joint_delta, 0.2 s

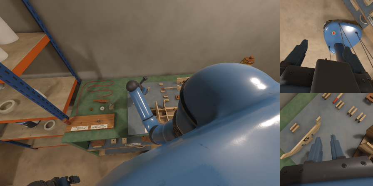R joints 9 7 108 -35 -99 -128, 485 -409 1031, 11 -60 -79, -95 -29 8, 25. L joints 19 -22 137 0 -115 -19, 271 281 985, 0 0 -100, 0 -100 0, 94. Torso joints 796. Base. Head -38 53. Camera 89 -46 1713, 47 -37 -80, -62 -79 0

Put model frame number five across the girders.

R507563425482473570500 B500500500
